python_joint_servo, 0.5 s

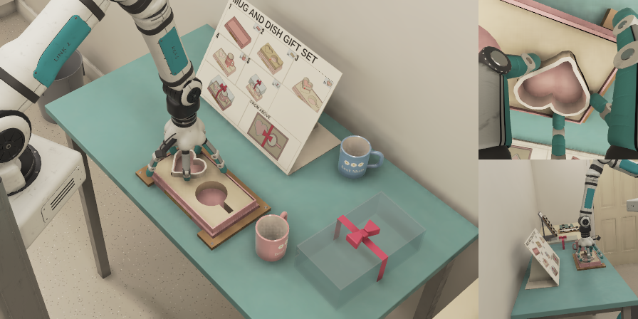R joints 18 53 111 2 16 -50, 494 -134 48, 0 1 -100, 86 51 0, 81, tips 0 -46 146, 91 -29 145, 30 41 147, -28 40 147, -91 -29 145. Torso joints 869. Base. Camera -552 -773 1402, 61 29 -74, 44 -90 1
arm.servo_j([0.306, 0.924, 1.939, 0.027, 0.281, -0.867])
arm.gripper.move(0.081)
arm.move_thumb(0.000, -0.046, 0.146)
arm.move_index(0.091, -0.029, 0.145)
arm.move_middle(0.030, 0.041, 0.147)
arm.move_ring(-0.028, 0.040, 0.147)
arm.move_little(-0.091, -0.029, 0.145)
torso.move(0.869)
base.move(0.000, 0.000, 0.000)

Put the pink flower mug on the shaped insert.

arm.servo_j([0.307, 0.907, 1.948, 0.027, 0.290, -0.869])
arm.gripper.move(0.090)
arm.move_thumb(0.000, -0.051, 0.146)
arm.move_index(0.111, -0.036, 0.130)
arm.move_middle(0.032, 0.044, 0.146)
arm.move_ring(-0.030, 0.042, 0.147)
arm.move_little(-0.111, -0.036, 0.130)
